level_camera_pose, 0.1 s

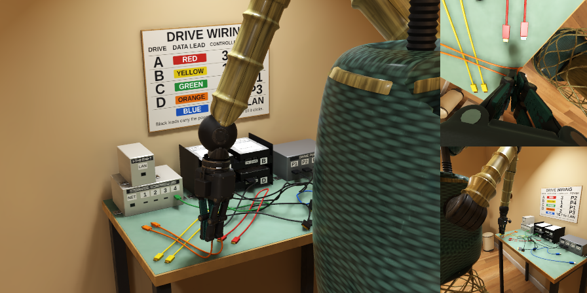R -37 552 1099, -9 99 -11, 74 -1 -67, 3. Base. Camera 619, -1 30 95, 100 3 0
R491638525491599489574499433003 B500500500

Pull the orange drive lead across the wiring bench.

R491640524491599489574500433000
